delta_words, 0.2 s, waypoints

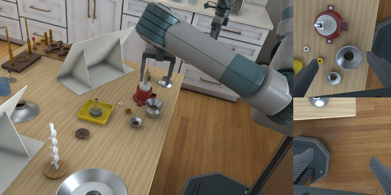R 434 533 1283, 0 100 0, 46 0 89, 128. L 126 615 987, -1 100 0, 100 1 -4, 108. Base. Camera 791, 9 59 81, 99 -14 0

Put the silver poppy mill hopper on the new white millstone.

R right 0 tipaway 0 L right 12 down 48 near 30 ccw 7 B500500500
